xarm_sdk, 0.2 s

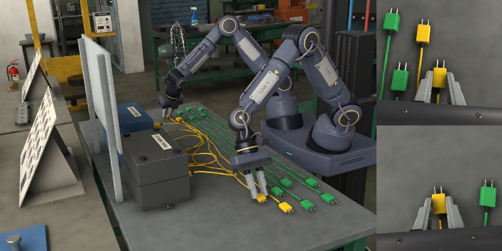R 509 -452 868, 11 -48 -87, -97 -22 0, 21. L 505 374 868, 0 50 -87, 100 0 0, 21. Camera 1033 1238 1456, -33 -88 -35, -93 37 -6
right.set_servo_cartesian([509.2, -451.9, 868.0, 180.0, -29.8, -77.1])
right.set_gripper_position(160)
left.set_servo_cartesian([505.3, 373.9, 867.7, -179.8, -30.0, 90.2])
left.set_gripper_position(160)

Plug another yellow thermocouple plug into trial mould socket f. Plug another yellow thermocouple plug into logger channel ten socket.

right.set_servo_cartesian([510.7, -449.6, 878.7, 179.9, -29.8, -76.0])
right.set_gripper_position(0)
left.set_servo_cartesian([507.0, 372.6, 879.7, -179.7, -30.0, 88.9])
left.set_gripper_position(0)
